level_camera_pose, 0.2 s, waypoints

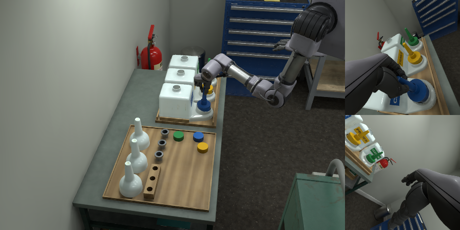R 619 999 1750, -23 77 60, -81 -49 33, 96, tips 15 -12 123, 26 105 124, 5 106 125, -16 106 122, -40 102 103. L 154 1056 1480, 0 100 1, 27 1 -96, 11, tips 14 -31 125, 21 -58 126, 5 -56 125, -12 -43 56, -28 -40 51. Base. Camera 1234, -1 63 77, 100 1 0
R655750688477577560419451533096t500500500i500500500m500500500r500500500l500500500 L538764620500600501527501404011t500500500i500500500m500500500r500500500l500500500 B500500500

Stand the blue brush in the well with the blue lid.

L538767620499600501527501404000t502483495i499510496m500507496l500501501
